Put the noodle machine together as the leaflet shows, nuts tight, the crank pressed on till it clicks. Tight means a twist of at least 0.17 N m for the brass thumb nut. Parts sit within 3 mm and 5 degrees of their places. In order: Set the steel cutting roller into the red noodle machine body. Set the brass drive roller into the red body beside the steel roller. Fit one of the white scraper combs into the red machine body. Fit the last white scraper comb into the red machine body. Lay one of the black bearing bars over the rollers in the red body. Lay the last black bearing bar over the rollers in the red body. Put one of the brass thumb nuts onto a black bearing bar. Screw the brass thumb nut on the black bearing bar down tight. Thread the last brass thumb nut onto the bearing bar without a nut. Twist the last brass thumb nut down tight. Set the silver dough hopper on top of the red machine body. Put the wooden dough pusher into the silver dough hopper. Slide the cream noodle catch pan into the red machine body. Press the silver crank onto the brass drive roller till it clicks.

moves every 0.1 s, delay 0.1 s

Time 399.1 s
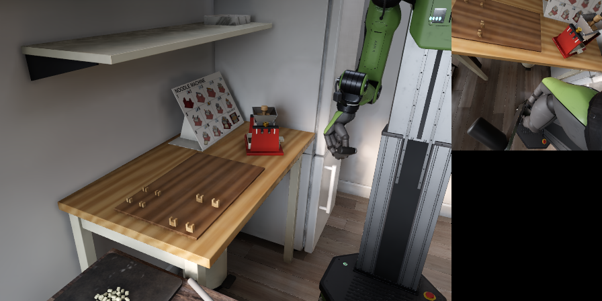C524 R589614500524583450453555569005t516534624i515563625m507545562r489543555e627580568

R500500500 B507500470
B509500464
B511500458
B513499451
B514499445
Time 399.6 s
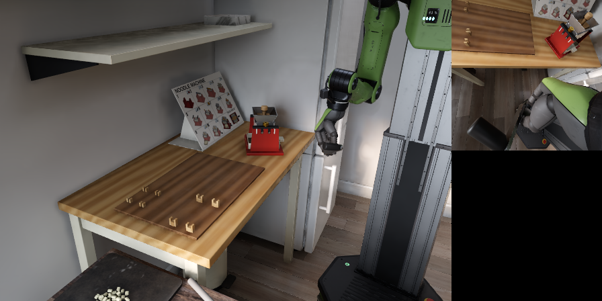C524 R582614507517583447462555574005t516534624i515563625m507545562r489543555e628580569

B515499441
Rt503531485 B517499436
R500500501 B518499431
B519499427
B520498423
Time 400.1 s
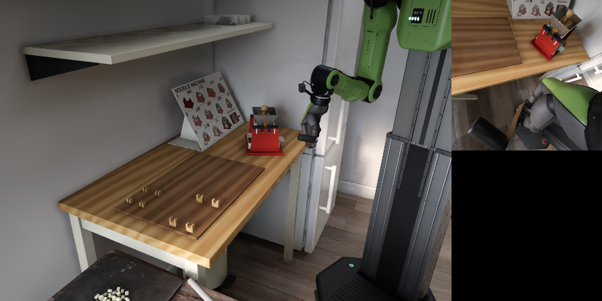C524 R570614523504583445480555581005t516534624i515563625m507545562r489543555e629580572

B521498420
B522498418
B522498417
B522498415
B522498415
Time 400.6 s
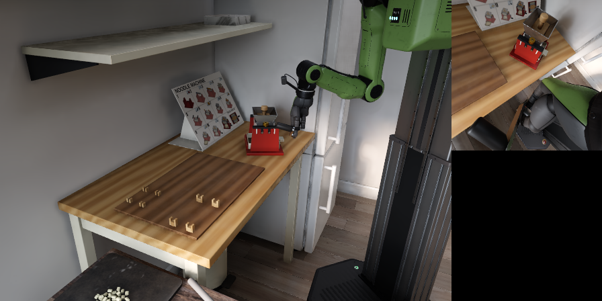C524 R560615546487583446506555583005t516534624i515563625m507545562r489543555e632580575

B522498415
B522498415
B522498416
B522498418
B521498421
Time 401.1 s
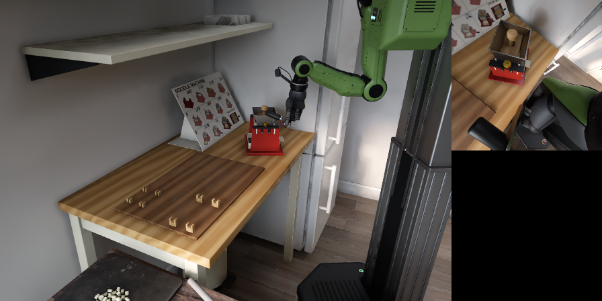C524 R558614573471583453532555577005t516534624i515563625m507545562r489543555e635580578

B520498424
B519498427
B518498431
B517498435
B516499440
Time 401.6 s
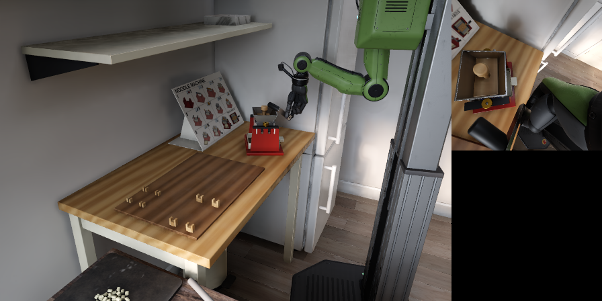C524 R563614593460583461550555567005t516534624i515563625m507545562r489543555e639580579

B514499446
B513499451
B511499456
B509499463
B507499469
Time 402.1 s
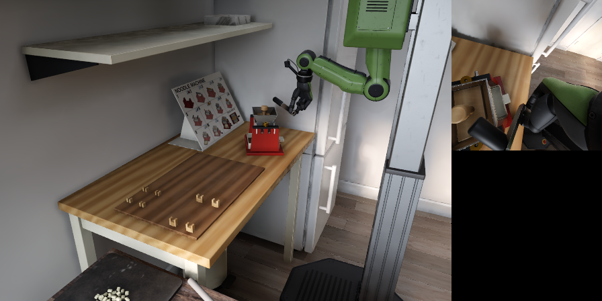C524 R570615609453583470563555555005t516534624i515563625m507545562r489543555e641580579

R500499499 B506499476
B505499483
B503499490
R499500500
hold
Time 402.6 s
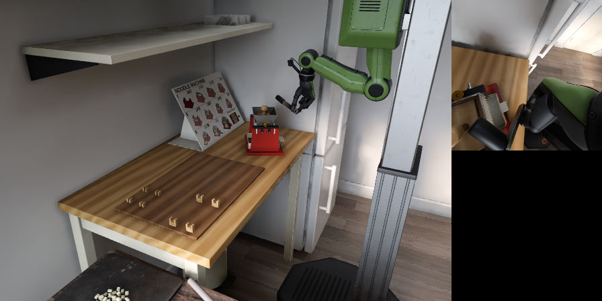C524 R573614614451583474566555551005t516534624i515563625m507545562r489543555e642580579

hold
B500500500
hold
hold
R494496508502502501500
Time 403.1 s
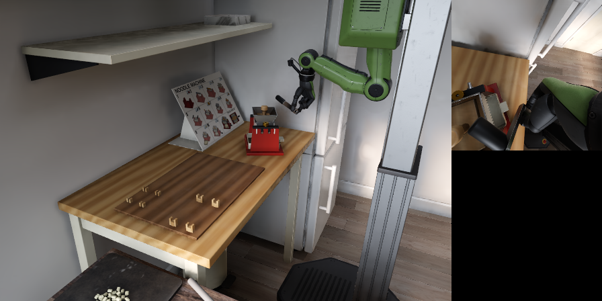C524 R573614614451583474566555551005t516534624i515563625m507545562r489543555e642580579

R487493518503504502500
R480491528504505502500
R475490535505507502500
R473489539505509502500
R473490540504509501500
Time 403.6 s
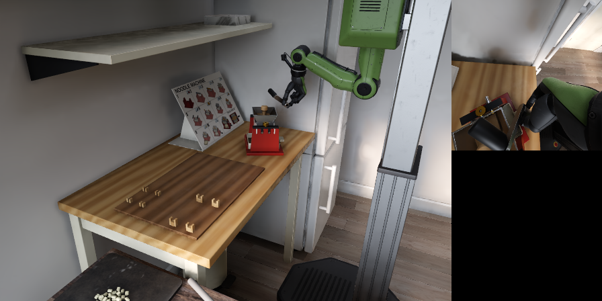C524 R563610627446583484569554548005t515534624i515563625m507545562r489543555e635581587

R473492541504509500500
R473495541503510500500
R475498540501511499500
R477501537500511498500
R481504533499510497500
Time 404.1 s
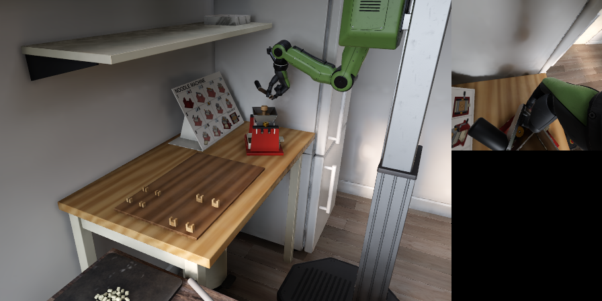C524 R549608648446584497578551536005t515534624i515563625m507545562r489543555e617577603

R484507528498509496500
R487510522496508495500
R490513518496507495500
R492516513495506495500
R494517508494506494500
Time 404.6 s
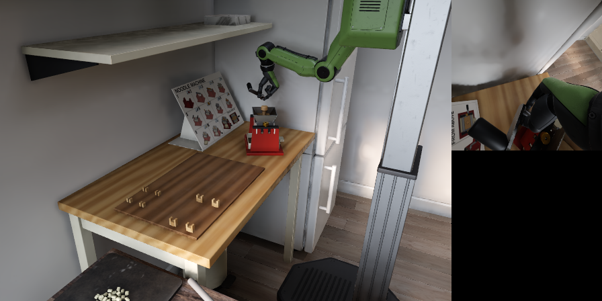C524 R541614661453588500586546521005t515534624i515563625m507545562r489543555e602570613

R497519503493505493500
R499520499493504493500
R501521495493503493500t502530486i506468484
R502522491493503493500
R504522487492502493500
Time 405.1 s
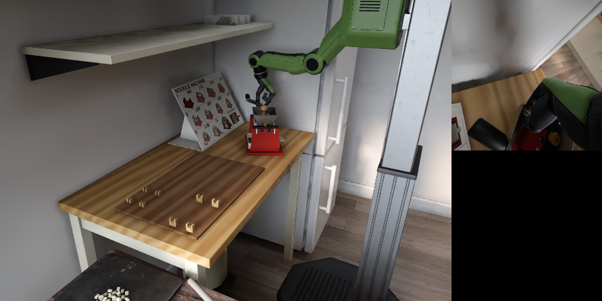C524 R540625661465593491593536509005t515534624i516563625m507545562r489543555e592563617

R506521485492501493500
R506517487493501494500t506530487
R504512489495501495500
R502506494
R501501498t508530486i505469485
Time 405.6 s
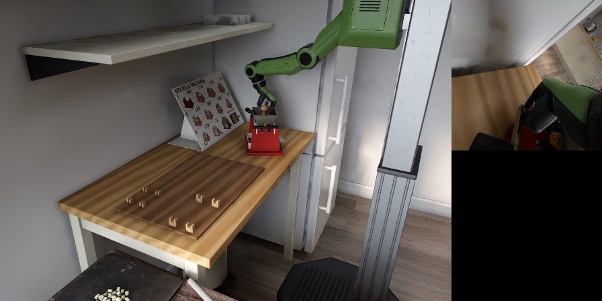C524 R543634654475595481597526503004t512534623i517562625m507545562r489543555e585558618

hold
hold
hold
hold
hold
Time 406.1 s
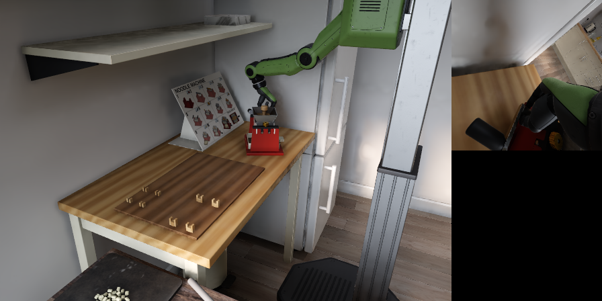C524 R544634654475595481597526503005t516534624i515562624m507545562r489543555e585558618

R500500499501501500500
R500500498502502501500
R500501496
R500502494501501501500
R500502493
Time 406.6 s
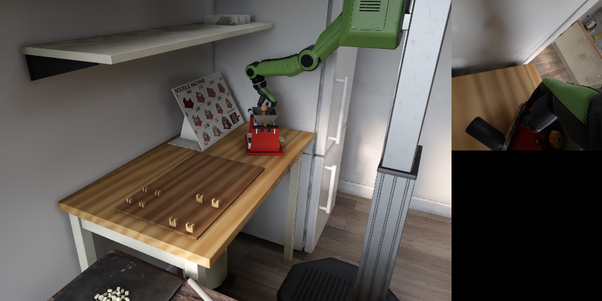C524 R543634653474595483596527501005t516534624i515562624m507545562r489543555e586560617

R499502493
R499501494
R500500494
hold
hold
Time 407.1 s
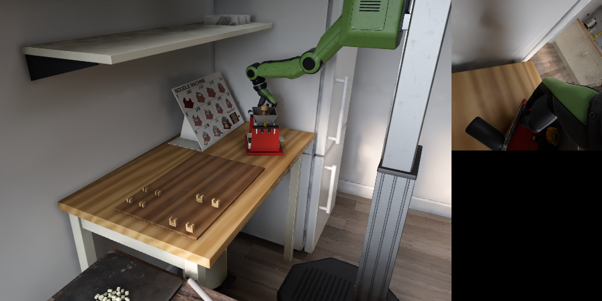C524 R544635650473595483596527501005t516534624i515562624m507545562r489543555e587562614

R499500500
hold
hold
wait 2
Rt502530486
hold
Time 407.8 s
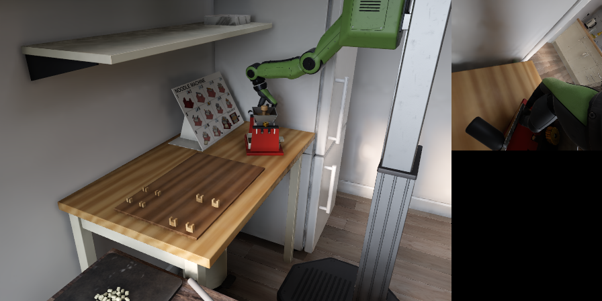C524 R543635650473595483596527501005t516534624i515562624m507545562r489543555e587562614

hold
R500500499
R501499498501500501500
R501499497
R500500497
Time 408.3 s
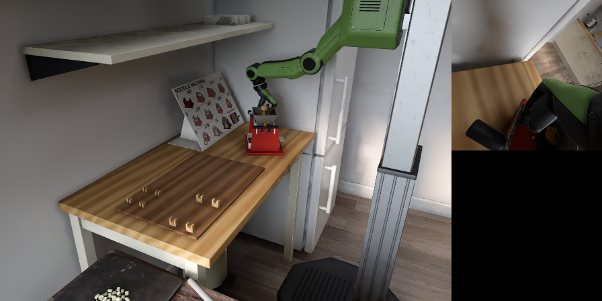C524 R543635649473595484596528501005t515534624i515562624m507545562r489543555e588563613

R500500497
R500499498
R500498498
R500498498
R500498497499500499500
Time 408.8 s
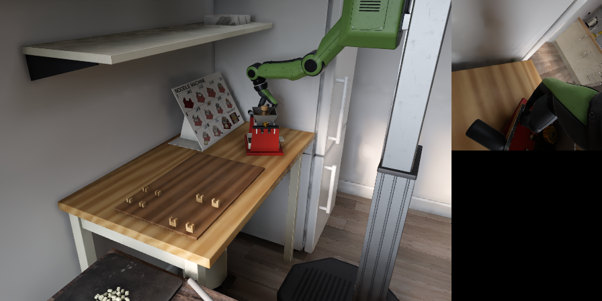C524 R544635648473595484596528501005t515534624i515562624m507545562r489543555e589564612

R499498498498500498500
R499498498
R499499498499499499500
hold
hold
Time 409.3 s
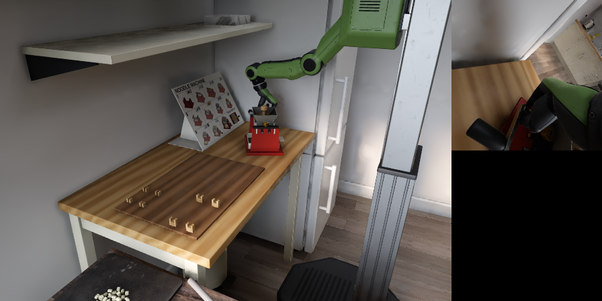C524 R543634647474595482597526500005t515534624i515562624m507545562r489543555e588563613

hold
hold
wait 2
R500499499499500499500
R500498498498500498500
R499498498497500497500
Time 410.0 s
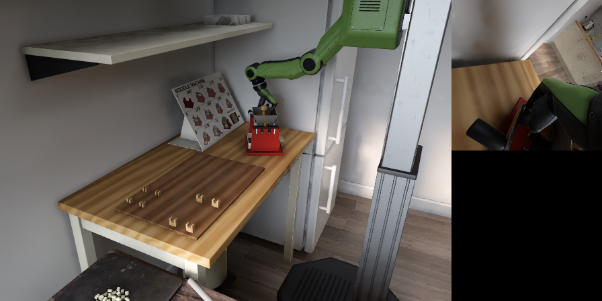C524 R544634647475595481597525501005t515534624i515562624m507545562r489543555e587563613

R499499498497499497500
R500499497497499498500
R500499497498499498500
R500499497498500498500
R499499497498500499500
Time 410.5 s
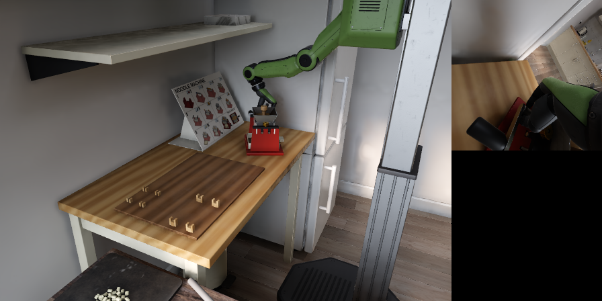C524 R544634646480595475598521501005t516534624i515562624m507545562r489543555e583559615

R499499497
hold
R500499498500500500500
hold
hold
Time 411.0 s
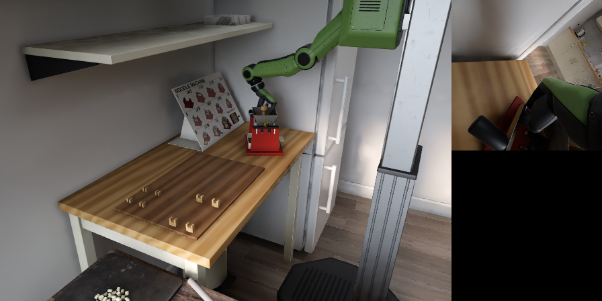C524 R544634645481595474598520500005t516534624i515562624m507545562r489543555e582558615

hold
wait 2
R500499498
R500499497499499500500
R500500497
R500500497
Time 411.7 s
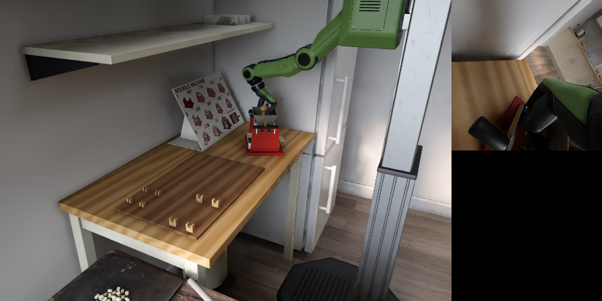C524 R544634645481595473598520501005t516534624i515562624m507545562r489543555e582559615

R500499496
R500499496
R499499496
hold
hold
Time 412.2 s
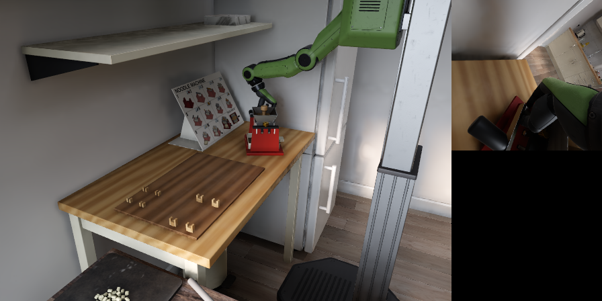C524 R544634644481595473598520501005t516534624i515562624m507545562r489543555e583559614

hold
hold
hold
R500499498
R500499500
R499498502
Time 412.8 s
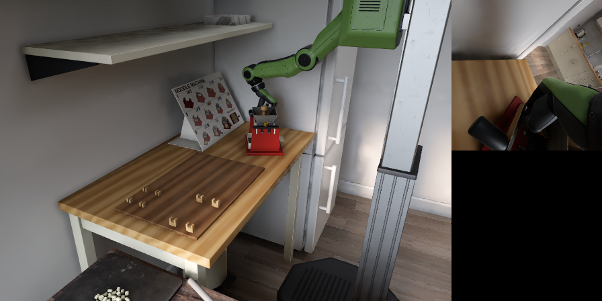C524 R544635644482595473598520501005t516534624i515562624m507545562r489543555e583559614

R499498503
R499499504
R500499505
hold
hold
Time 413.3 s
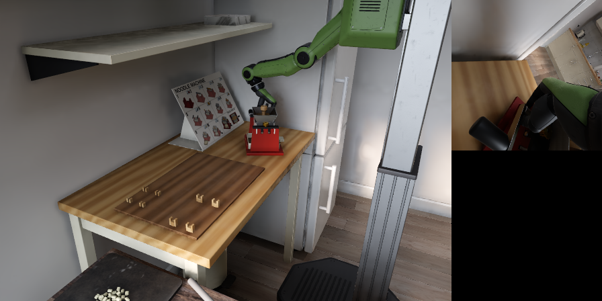C524 R544634646482595473598519501005t515534624i515562624m507545562r489543555e582557616

hold
hold
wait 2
R500499499
R500500498t503523491i505476490
R500500498t500508498i501491498
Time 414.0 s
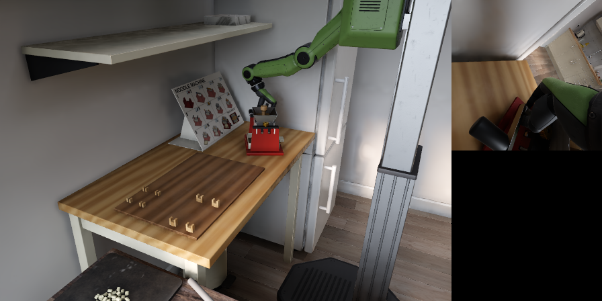C524 R544634645482595473598519501005t515534624i515562624m507545562r489543555e582558616

Rt500499500i500501500
Rt499498500i500502500
Rt500497500i500503500
Rt499497500i500504500
Rt500491499i500507500m500499505r500498505
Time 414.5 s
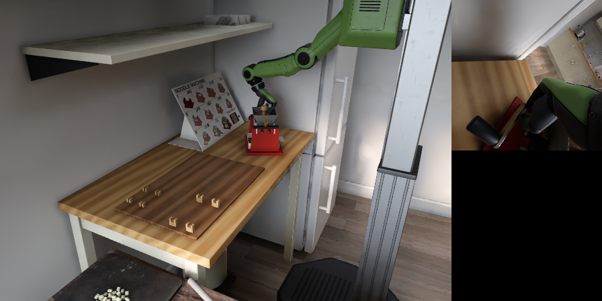C524 R544634645482595473598519501010t515530624i515565625m507545562r489543555e582558615

Rt500492500i500504500m500498507r501499505
Rt500494500i500503500m500499508r501499505
Rm500499507r500499506
Rr500499505
Rr500499504
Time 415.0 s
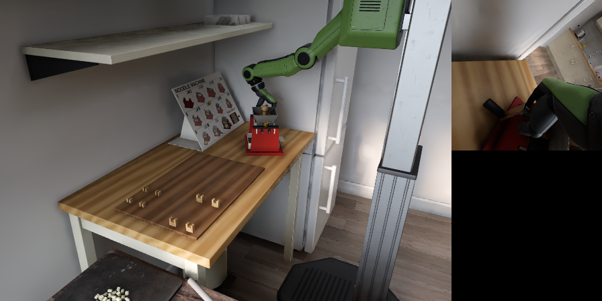C524 R544634645482595473598519501020t515522624i515571625m507543572r490541563e582558615

R500499500
R500494500m499500501r500500501
R500489500501500500500
R500485501
R500483502
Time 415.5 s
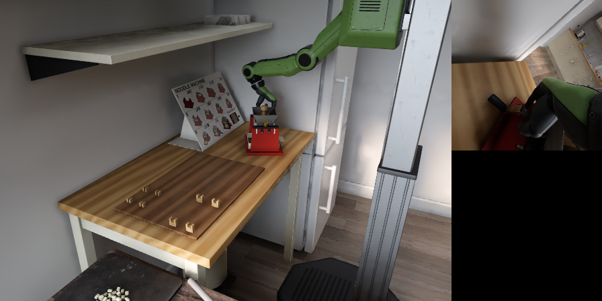C524 R544631645481595474598520501020t515522624i515571625m506543574r490540566e583559615

R501485505502499502500
R502489508505498505500
R504490511508497508500
R506490512509495510500
R509489512511494511500
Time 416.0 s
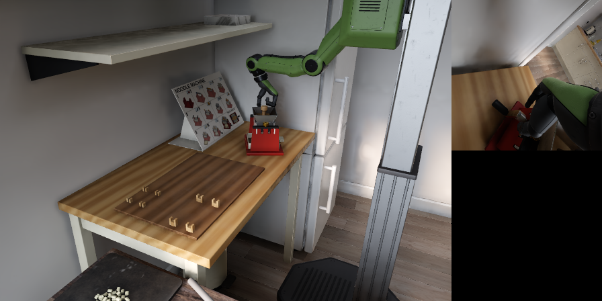C524 R544624650474595481596528507020t515522624i515571625m506543574r490540566e590564613

R511487511512494511500
R513485508512494510500
R516483507512493509500
R519482504512492508500
R522480502512492508500
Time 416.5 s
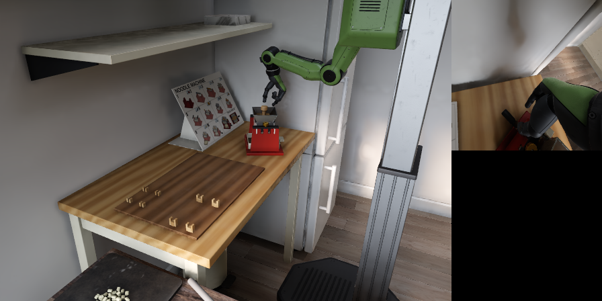C524 R551616655457590497587542526020t515522624i515571625m506543574r490540566e608573610

R525479499512492507500
R527479497512492505500
R525483496509494502500
R520489497506496501500
R510495498503498500500
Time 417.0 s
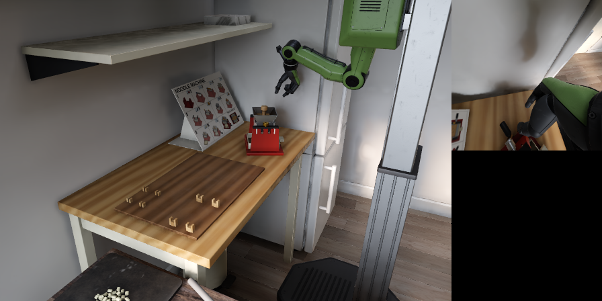C524 R563607655449586507579543544020t515522624i515571625m506543574r490540566e630576608

R503498500501499500500
hold
hold
hold
hold
hold
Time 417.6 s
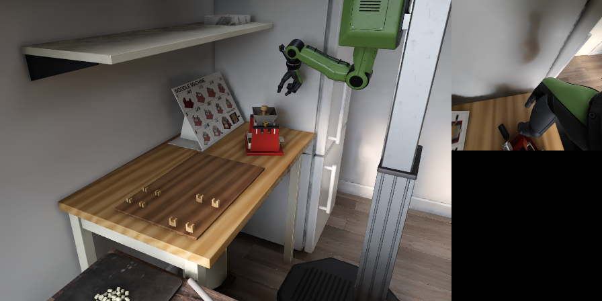C524 R566605655449585509578542547020t515522624i515571625m506543574r490540566e634576608

hold
hold
hold
hold
hold
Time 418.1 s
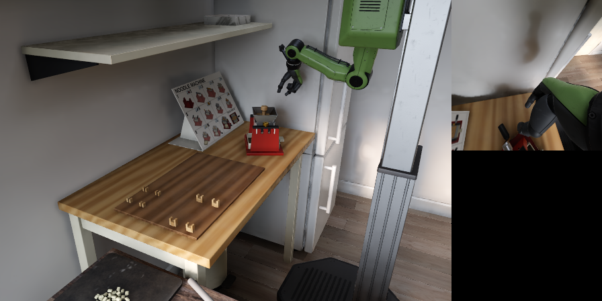C524 R566605655449585509578542547020t515522624i515571625m506543574r490540566e634576608

hold
hold
hold
hold
hold
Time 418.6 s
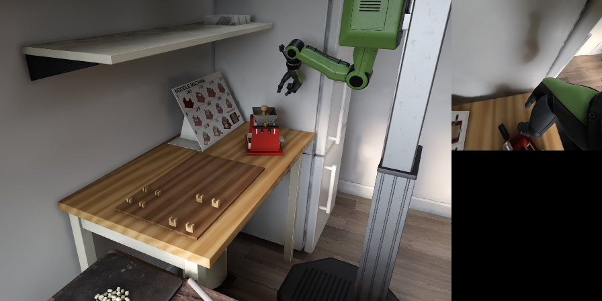C524 R566605655449585509578542547020t515522624i515571625m506543574r490540566e634576608

done
